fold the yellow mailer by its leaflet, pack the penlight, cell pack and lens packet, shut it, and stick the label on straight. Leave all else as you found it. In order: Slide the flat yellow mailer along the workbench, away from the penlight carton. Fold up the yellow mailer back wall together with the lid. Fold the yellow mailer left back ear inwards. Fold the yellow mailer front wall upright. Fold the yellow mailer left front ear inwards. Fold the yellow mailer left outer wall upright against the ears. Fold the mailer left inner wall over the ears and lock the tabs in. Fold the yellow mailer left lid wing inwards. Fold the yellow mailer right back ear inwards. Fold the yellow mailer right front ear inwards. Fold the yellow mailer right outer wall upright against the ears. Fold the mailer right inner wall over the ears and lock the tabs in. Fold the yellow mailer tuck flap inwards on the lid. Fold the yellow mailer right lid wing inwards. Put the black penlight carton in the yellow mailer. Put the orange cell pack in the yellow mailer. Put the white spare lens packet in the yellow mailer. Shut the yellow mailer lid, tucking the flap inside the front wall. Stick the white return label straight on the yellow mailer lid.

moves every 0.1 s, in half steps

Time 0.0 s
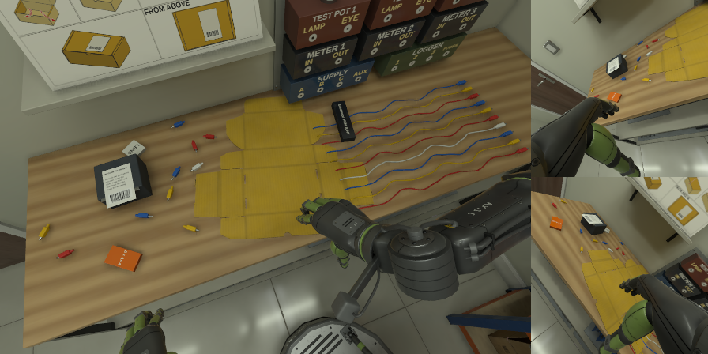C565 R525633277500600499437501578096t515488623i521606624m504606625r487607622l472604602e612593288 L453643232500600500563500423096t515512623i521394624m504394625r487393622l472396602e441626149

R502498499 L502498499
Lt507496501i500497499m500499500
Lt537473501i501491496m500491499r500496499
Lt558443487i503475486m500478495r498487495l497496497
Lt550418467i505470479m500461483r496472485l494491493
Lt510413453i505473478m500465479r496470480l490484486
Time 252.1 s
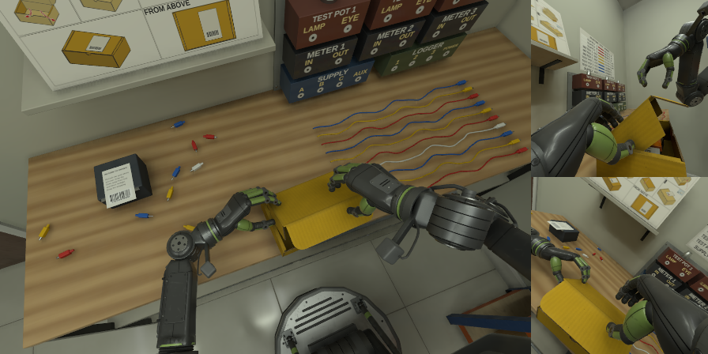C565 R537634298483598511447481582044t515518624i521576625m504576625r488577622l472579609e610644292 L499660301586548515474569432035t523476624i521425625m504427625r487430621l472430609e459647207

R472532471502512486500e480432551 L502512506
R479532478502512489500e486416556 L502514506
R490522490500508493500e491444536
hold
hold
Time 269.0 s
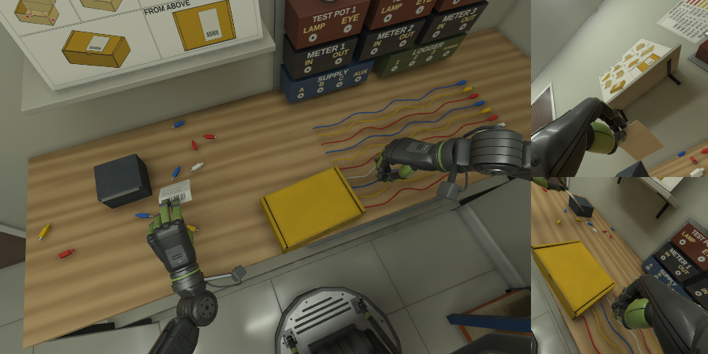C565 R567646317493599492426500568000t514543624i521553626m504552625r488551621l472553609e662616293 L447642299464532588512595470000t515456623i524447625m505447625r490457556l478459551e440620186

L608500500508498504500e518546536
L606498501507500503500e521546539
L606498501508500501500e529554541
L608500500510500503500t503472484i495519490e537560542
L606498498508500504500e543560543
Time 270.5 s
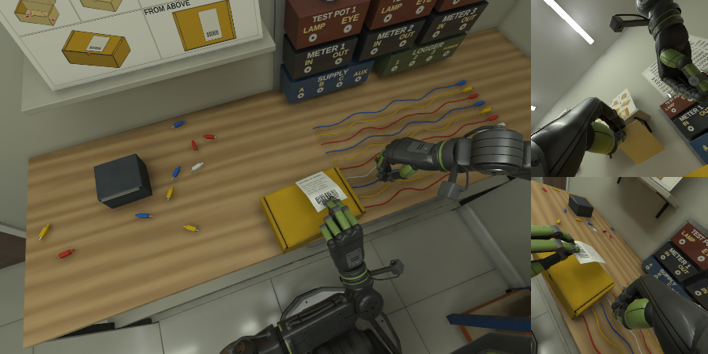C565 R567646317492599492426500568000t514543624i521553626m504552625r488551621l472553609e662616293 L533642300459509591504600492000t515456622i522447625m505447625r490457556l478459551e486660219

L505500497500500500500
hold
hold
hold
hold
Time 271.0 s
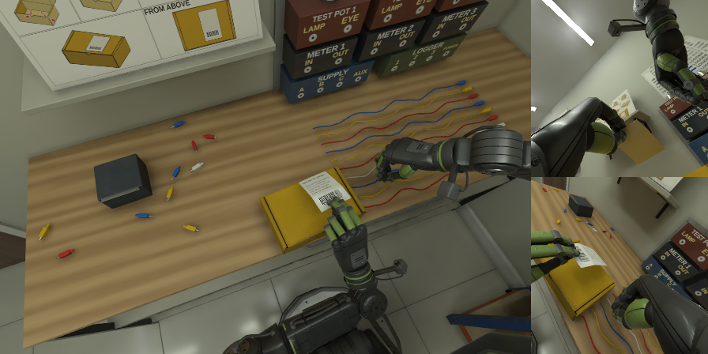C565 R567646317493599492426500568000t514543624i521553626m504552625r488551621l472553609e662616293 L534643300459509591503600492000t514456623i522447625m507447624r490457556l478459551e487661219

L497498500
L496498498
hold
hold
hold
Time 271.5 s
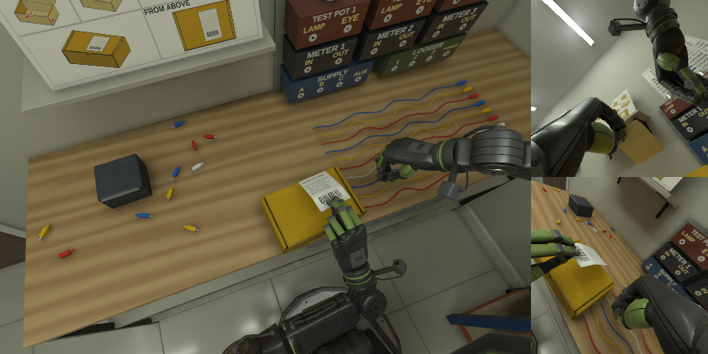C565 R567646317493599492426500568000t514543624i521553626m504552625r488551621l472553609e662616293 L534643300459509591503600492000t514456623i522447625m507447624r490457556l478459551e486661219

R465502505 L499522496489500495500
R430508512500498500500 L500546493479500491500
R417510515499496498500 L500548493477502489500
R418510516 L500540493480502489500
R418508516503498500500 L501532492481500491500e503504490
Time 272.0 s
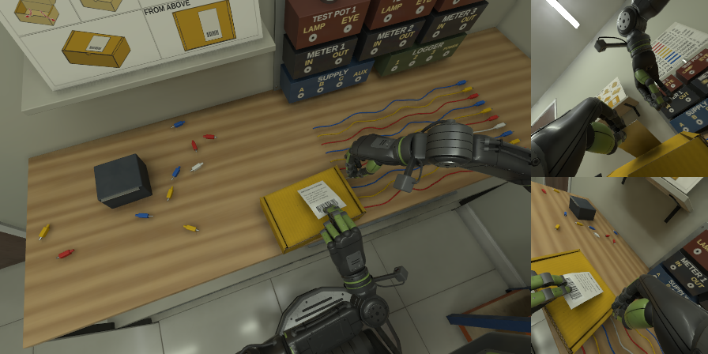C565 R548649321493599491425501566000t514543624i521553626m504552625r488551621l472553609e645622301 L534655299461528588512596475000t514456623i522447625m507447624r490457556l478459551e488663214

R426508513503498500500 L503526490483500493500
R456504507 L501514494
L500504497497500500500
R500498497
hold
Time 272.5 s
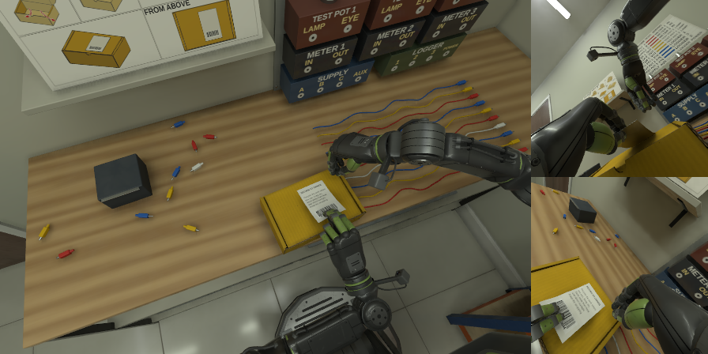C565 R540650323493599492425500566000t514543624i521553626m504552625r488551621l472553609e635624303 L535658298462534586514594469000t514456623i522447625m507447624r490457556l478459551e488663213

R495498496i500498499 L499498498
R471504484500512500500 L499502498496500498500
R445510470500524500500 L500506500493500497500
R439516465501522502500 L499508498492500496500
R446522472501518502500e443516499 L499510498491500494500
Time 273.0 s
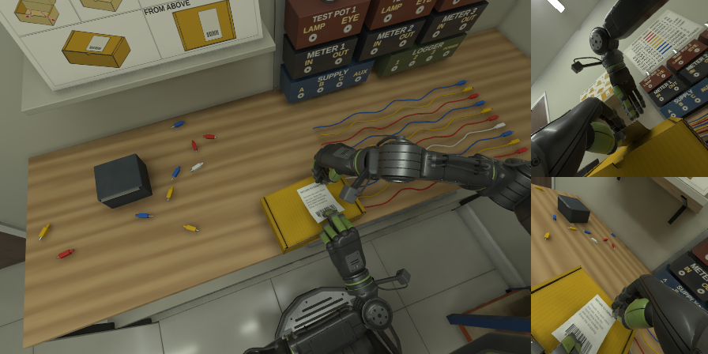C565 R529653317491599493435500576000t514544624i522553625m504552625r488551621l472553609e625627304 L535660298463540584516592464000t514456623i522447625m507447624r490457556l478459551e489664213

R461526479500510500500 L499510498489500495500
R472526485 L500508500489500495500
R486518490 L500504500
Ri500497499
hold
hold
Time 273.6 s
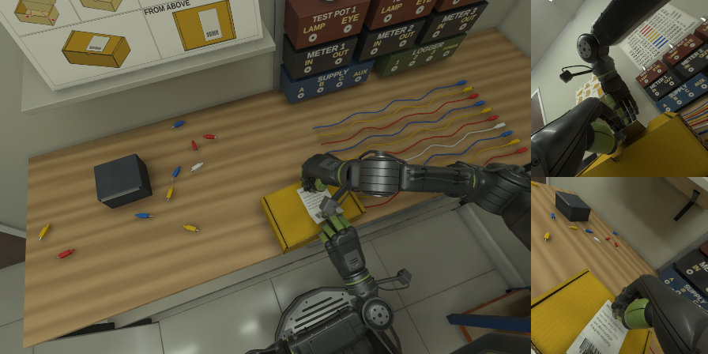C565 R524658315491599493437500577000t514544624i522553625m504552625r488551621l472553609e618630303 L535662298464545581518589459000t514456623i522447625m507447624r490457556l478459551e489664212

Rt501503499 Lt503473486m498518488
hold
R499496498
hold
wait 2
R502512499
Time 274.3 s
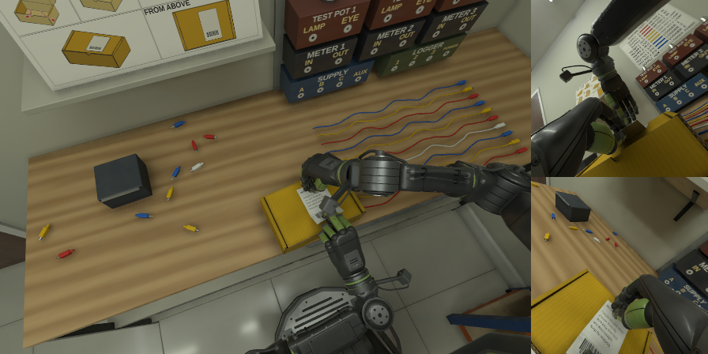C565 R524658315491599493437500577000t515544624i522553625m504552625r488551621l472553609e618630303 L535662298464545581518589459000t514456623i522447625m506447624r490457556l478459551e489664212

R502524499
R500522497
R500516497
R500514497 L500498497
R500512500
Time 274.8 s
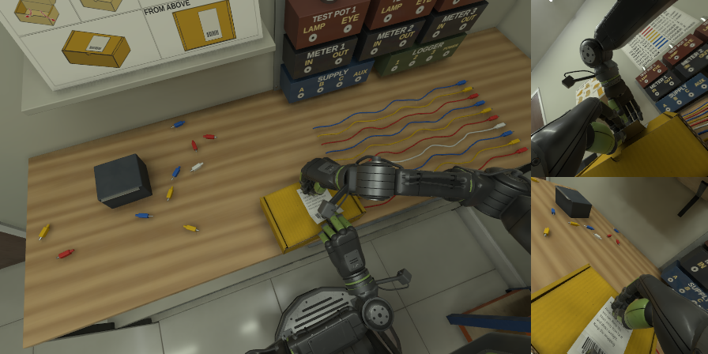C565 R524663315492599493437500577000t515544624i522553625m504552625r488551621l472553609e619632301 L535662298464545581518589459000t514456623i522447625m506447624r490457556l478459551e489664212

R499512498
R500516497
Rt501510497i499495499m500499501
Rt503524489i498487495m500496499
Rt506537479i497480490m501492496
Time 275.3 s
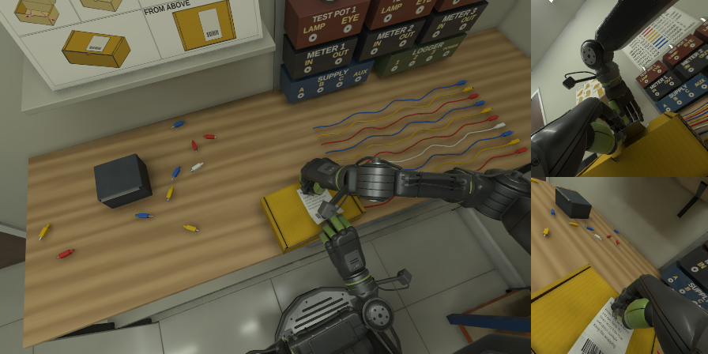C565 R524663315490599494437499577000t514544624i522551625m504550624r488551621l472553609e619633301 L535662298464545581518589459000t514456623i522447625m506447624r490457556l478459551e489664212

Rt506536479i497480490
Lt502480491i498515493m499514492
Lt501493498i499505498m500505498
L500496500t500501500i499499500m500499500
L500494500t499502500i497496500m501496500
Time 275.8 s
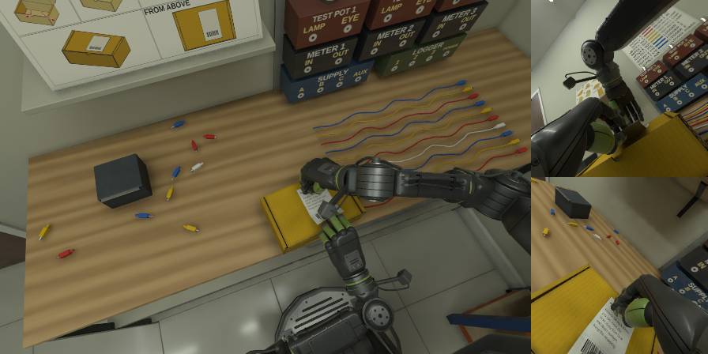C565 R524664315490599494437499577000t514548623i522551625m505550624r488551621l472553609e619633301 L535662298464545581518589459000t514458623i524447625m506447625r490457556l478459551e489664212

R502516496 L500492500t500504500i500495500m500495500
Li499496500m500496500
Rt505529482i498483491m499494497 L499494498t500502499
Rt503521488i498487494m499496498
Rt502513493i500492497m499499500
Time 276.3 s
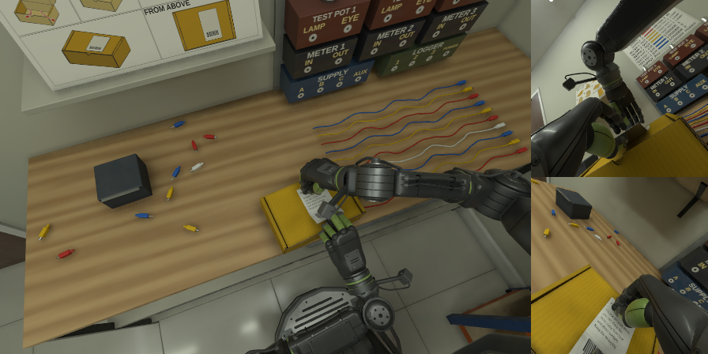C565 R524664315490599494437499577000t513548622i521551625m503551624r488551621l472553609e619633301 L535660298464545581518589459007t515464623i522442625m506442625r490457556l478459551e489664212

Rt502504497i501496499m500501501
Rt500497500i500501501m499503503
Ri500502501 L500498497t500498499
Rt500500499 L503498493
L505496489t500497499
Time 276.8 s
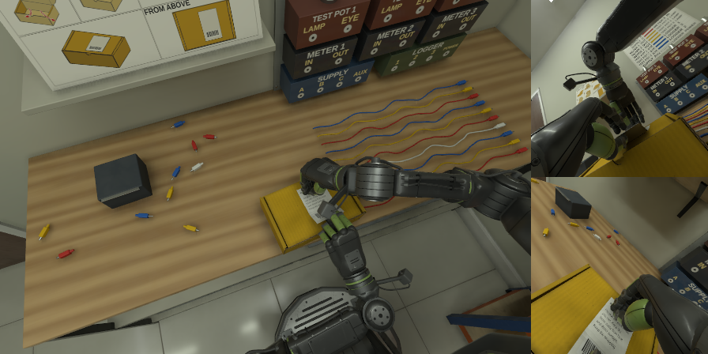C565 R524664315490599494437499577000t513544623i522549625m503550624r488551621l472553609e619633301 L535660298464545581518589459007t514464623i522442625m506442625r490457556l478459551e489664212

L505494487
L507494483
L509494481t500495499
Rt500502499 L511494480t500494498
L511494477t500493498
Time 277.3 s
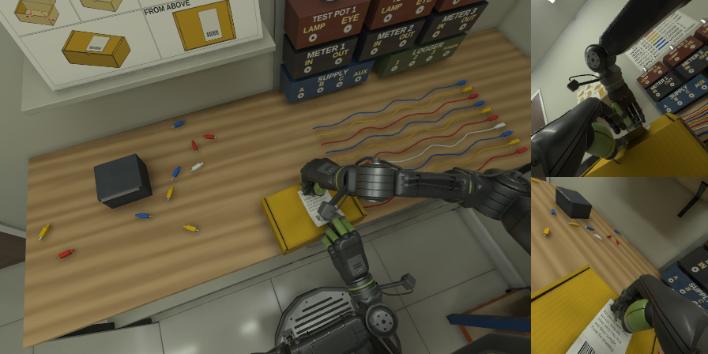C565 R524664315491599494437499577000t513542622i522548625m503548623r488550621l472553609e619633301 L536660295463545581518589459008t514465624i522442625m506442625r490457556l478459551e490665210

Ri501504501m499506503 L513494474t500493498
L515490470t500493498e504502492
Rt500502499 L516488467e504502492
L506496481t501503501i501499500m500499500r500501502l501502502
Ri501504502 Lt501506502i501498500m500498500r500502506l500502505
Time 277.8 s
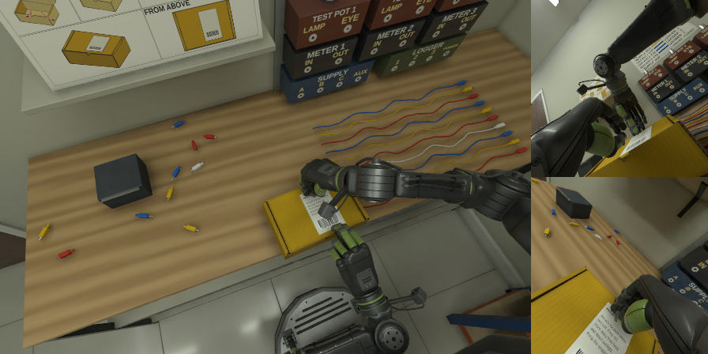C565 R524664315491599494437499577000t513542622i522549625m503549623r488551621l472553609e619633301 L539659288464545582518589459002t514459622i522442625m506442625r490457556l478459552e491665208

Lt501507502r500501504l500502505
Lr500501503l500500503
Lt500503501i501499501r500502503l501500502
Lm500500501r500502504
L500500503l500500502
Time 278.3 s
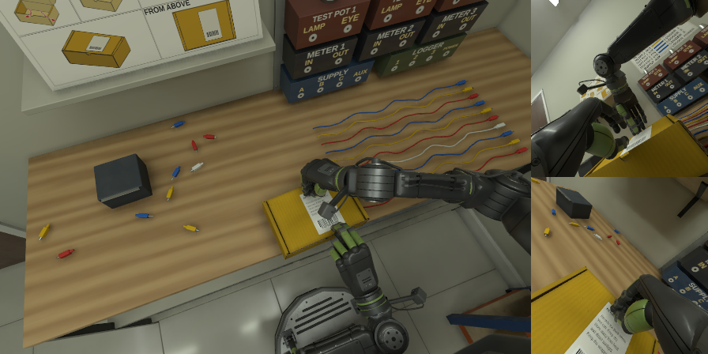C565 R524664315491599494437499577000t513542622i522548625m503549623r488551621l472553609e619633301 L539659288464545581518589459012t515466624i524439626m506440625r490461563l479461557e491665208

Lr500500502l500500502
Rt499502499i501506502
Lr500499501
Lr500499501
Ri502506502 L498500501
R503512500 L497504482493502497500
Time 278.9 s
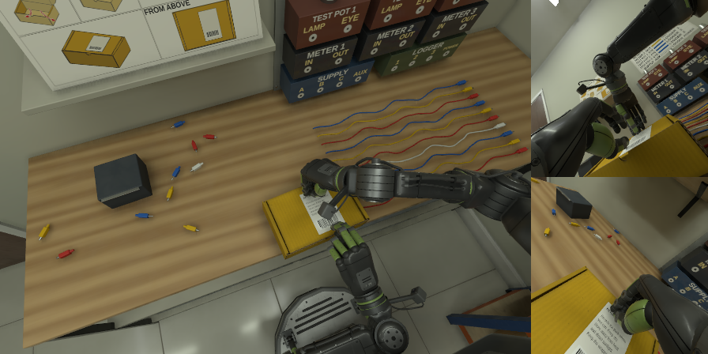C565 R524664315491599494437499577000t513542622i522548625m503549623r488551621l472553609e619633301 L539659288464546581518589458012t515467625i524439626m506440626r490460566l479461559e491665208

R503504500m499506503 L499514450485502493500
R503498500 L500532434483502493500
R500490500i501504501 L500550448485502493500
R500484500i499500500 L497556475490502497500e488498479
R499482498t502514495i498492497m500497499 L494552502e490496500
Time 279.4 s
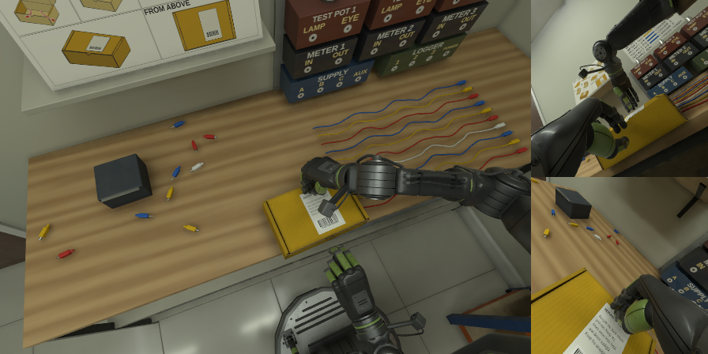C565 R524661315491599493437500577000t512544621i523553626m502555626r488551621l472553609e619632302 L539671277468557576522582447012t515467625i524439626m506440626r490460566l479461559e489666198

R500482500t504527487i497484492m501492496 L492536516
R500480497t505531482i497482490m502490494 L491516521
R500484497t504519490i496491495m502492496 L490502524
R500490497t501501500i499501500m501497499 L488498525
Rt500492506i501504502m501500501 L490498527
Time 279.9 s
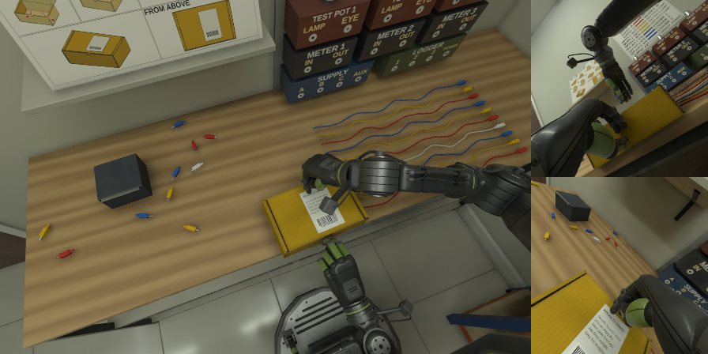C565 R524658315491599493437500577000t514562614i522543622m503550624r488551621l472553609e618630302 L536675283468557575522582447012t515467625i524439626m506440626r490460566l479461559e487665201

Rt499484508i501507502m500502501 L488498528
R498498501500502500500t498483509i501507502m500502501 L495488511m500499500
R498496504t498483508 L508470480
R497494507502502499500i502506501 L511450470e499500498
R499494508502504499500t497483508 L505432487
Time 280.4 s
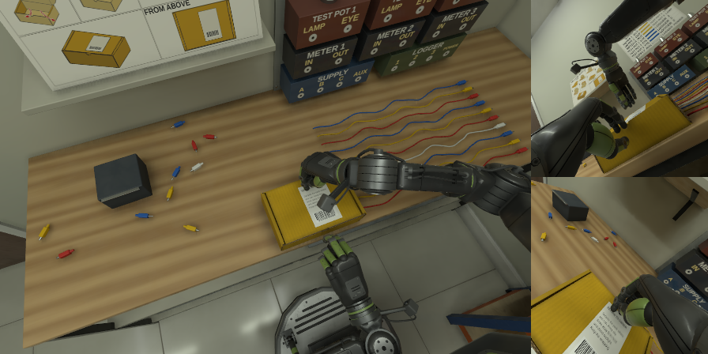C565 R524658316492599494438500578000t514560617i523548623m503551625r488551621l472553609e618630303 L536667283468557575522582447012t515467625i524440626m506439626r490460566l479461559e487665202

R497496507 L500442500
L498472501
hold
Rt496485505i502503501
hold
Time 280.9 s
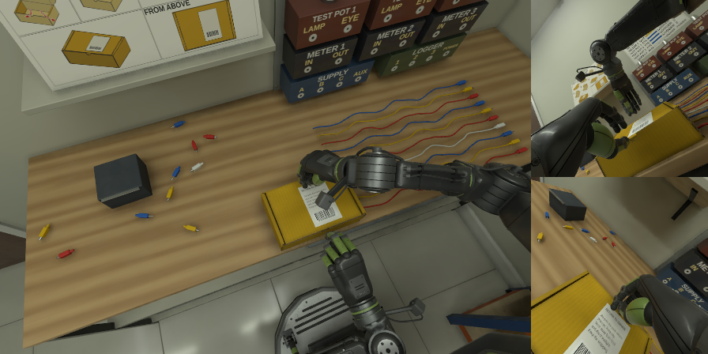C565 R523657317492599494439500579000t514558619i524550623m503551625r488551621l472553609e617630303 L536661283468557575522582447012t515467625i524440626m506439626r490460566l479461559e487665203

Rm500502500
Ri501503501
L502498496
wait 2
Ri501502501
hold
L494496499
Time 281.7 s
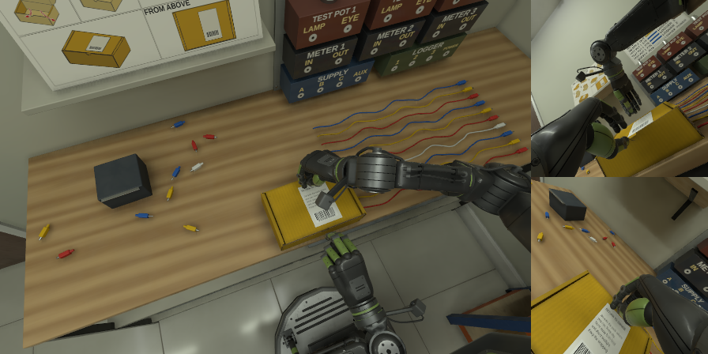C565 R523658317492599494439500579000t514556619i525551623m503551624r488551621l472553609e617630303 L536661283468557576522582447012t515467625i524440626m506439626r490460566l479461559e487665203

Rt495487504 L463486507499504498500
Rt495487504 L428476516499506498500
L417478525493506497500e418460499
L422488528487504495500e426458503
L436500531483502493500
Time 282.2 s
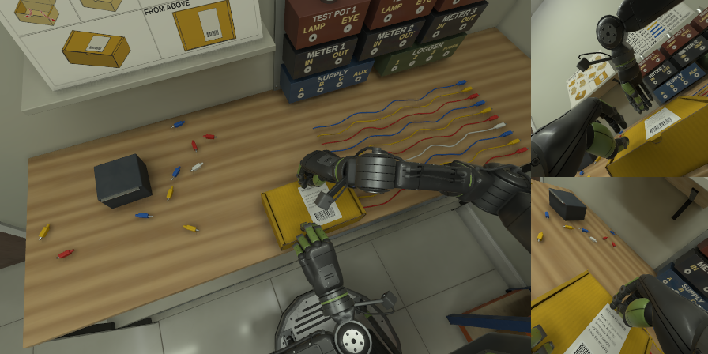C565 R523658317492599494439500579000t514555619i526551623m503550624r488551621l472553609e617630303 L521658287472561574521579443012t515467625i524440626m506439626r490460566l479461559e471657203

Ri501502501 L453510531480500492500
L476516517484500494500
L493518505
L500518500
L502518499
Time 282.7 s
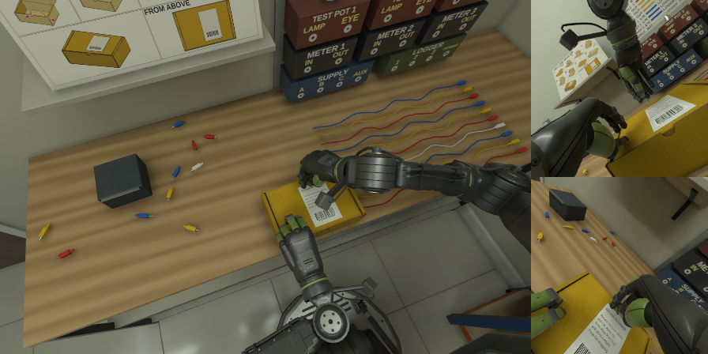C565 R523658317492599494439500579000t515555619i526552624m503550624r488551621l472553609e617630303 L513662292476571566524570433011t515466624i524440626m506439626r490460566l479461559e466653203

hold
L500508500t500505501
Lt500508502
Lt500509502
R502500499 Lt500510503
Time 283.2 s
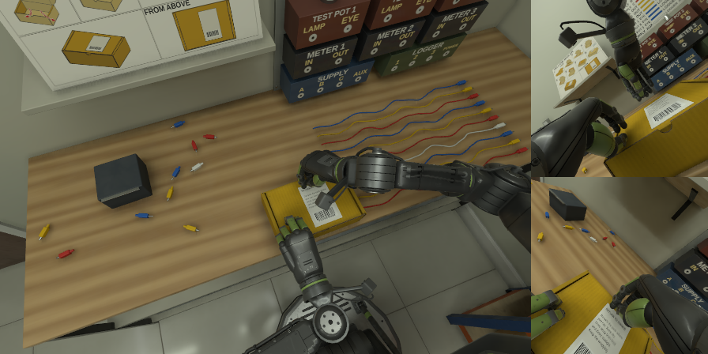C565 R523658317492599494439500579000t515554619i526552624m503550624r488551621l472553609e617630303 L513663292476571566525571434006t515461623i524440626m506439626r490460566l479461559e466654202

R499510496500502500500 L500510500t500512503
R494522492500504500500 L500514500t500513503
R493528490500506500500 Lt500514503
R495528486500506500500 Lt500516504
R506518474e505510494 L501512502t500518504
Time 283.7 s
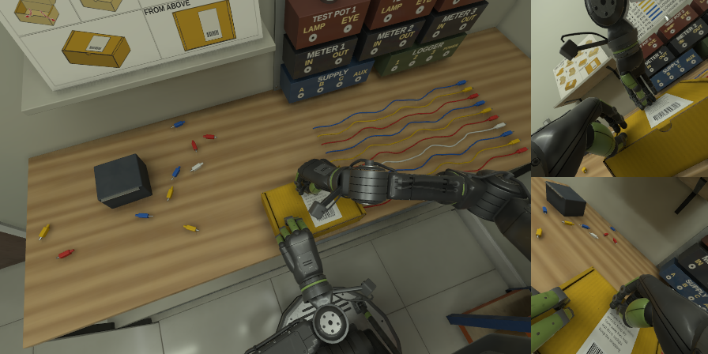C565 R522664314492599494442500582000t515554619i526552624m503550624r488551621l472553609e616633301 L513663292476570567525571434005t515460622i524440626m506439626r490460566l479461559e466654202

R514504458e511508495 Lt500519504
R520502449e514510492 Lt500521504
R520502449e511512492 Lt500522504
R519500450e509512491 Lt500523504
R519500450e507512493 Lt500524504
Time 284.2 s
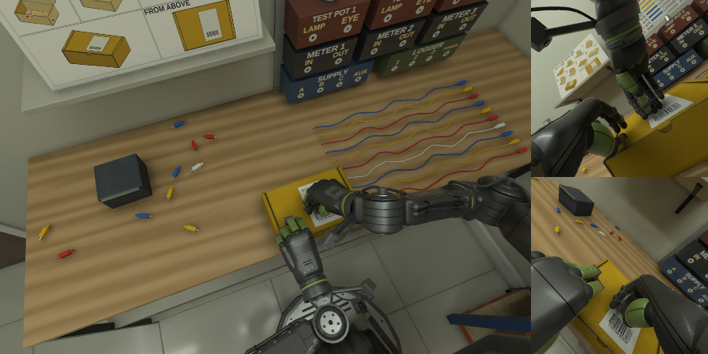C565 R527664302491599494442500582000t515554619i526552624m503550624r488551621l472553609e619636299 L513663292476570567525571434006t515461623i524440626m506439626r490460566l479461559e466653202

R522500455 Lt500526504
R527500466m500503502 Lt500526504
R534498489 Lt500528504
R536498509 Lt500528504
R521498529 Lt500529504
